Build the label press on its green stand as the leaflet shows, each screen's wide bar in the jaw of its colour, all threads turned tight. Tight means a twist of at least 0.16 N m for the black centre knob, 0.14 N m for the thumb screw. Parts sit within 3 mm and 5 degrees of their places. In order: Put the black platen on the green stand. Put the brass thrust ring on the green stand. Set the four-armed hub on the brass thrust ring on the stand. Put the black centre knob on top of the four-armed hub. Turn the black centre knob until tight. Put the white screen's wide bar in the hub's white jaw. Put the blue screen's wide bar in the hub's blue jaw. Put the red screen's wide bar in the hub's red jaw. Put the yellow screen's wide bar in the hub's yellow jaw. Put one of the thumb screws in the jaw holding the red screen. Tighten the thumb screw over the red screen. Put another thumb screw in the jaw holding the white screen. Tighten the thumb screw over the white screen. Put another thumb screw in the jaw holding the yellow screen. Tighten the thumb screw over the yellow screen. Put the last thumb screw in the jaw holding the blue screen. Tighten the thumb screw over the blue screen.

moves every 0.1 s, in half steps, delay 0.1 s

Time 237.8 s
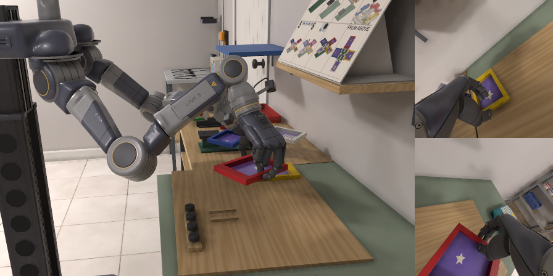C518 R531589466492599508564511424007t515534625i524557625m506556626r490543556l478542551e455579466 L535616550505600500401505489028t515475625i523432626m507432625r490460566l479461559e451583603

L500532502
L498528502t500495500i500506500m500504500
L498518502t500494500m500505500
L498508502t500494500i500507500m500505500
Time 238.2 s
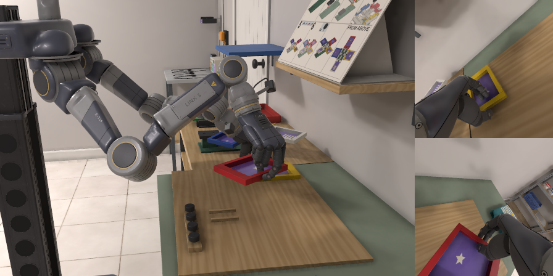C518 R531589466492599508564511424007t515534625i524557625m506556626r490543556l478542551e455579466 L535622550505600501401505490023t515473625i523435626m507434625r490460566l479461559e450584602

Lt500494500i500507500m500505500
L498506504t500493499i500507499m500505500
Lt500493499i500507499m500505500
Lt500493499i500507499m500505500
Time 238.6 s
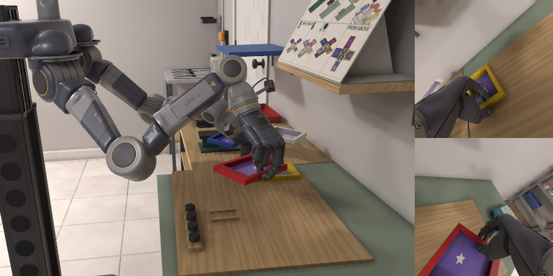C518 R530589466492599508564511424007t515534625i524557625m506556626r490543556l478542551e455579466 L535622549505600501401505490012t515469625i523443626m507441625r490460566l479461559e450584602

Lt500499500i500501500m500505500
Lm500503500
Lt500493498i499504498m499502498
R497498510500496500500 L497502504t501487496i499507497m499504497r500499498l500500498
